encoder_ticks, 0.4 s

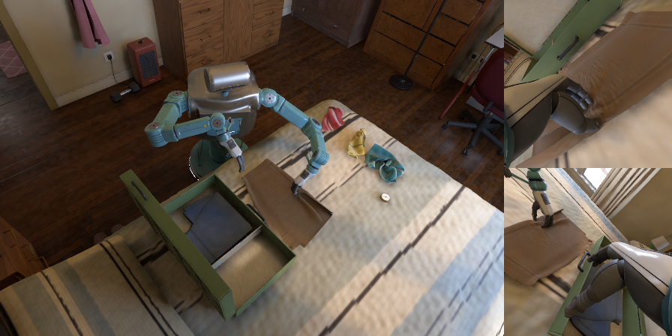R joints 126 22 -74 110 76 -84 56, 554 9 226, 0 0 -100, 84 55 0, 96, tips 16 -10 124, 21 103 125, 4 103 126. L joints 59 56 -22 92 85 -78 -40, 607 349 19, 0 1 -100, -57 82 1, 33, tips 15 -23 124, 21 -71 125, 4 -70 125. Torso joints 44. Base. Camera 1492 -147 1409, -59 16 -79, 16 98 7
3478,2300,1201,3297,2908,1093,2681,96,16,-10,124,21,103,125,4,103,126,2718,2687,1800,3097,3018,1163,1596,33,15,-23,124,21,-71,125,4,-70,125,44,0,0,2048

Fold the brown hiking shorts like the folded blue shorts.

3478,2300,1201,3296,2908,1093,2681,96,15,-10,124,21,103,125,4,103,126,2716,2686,1800,3093,3018,1164,1592,22,15,-28,124,21,-65,125,4,-62,125,44,0,0,2048
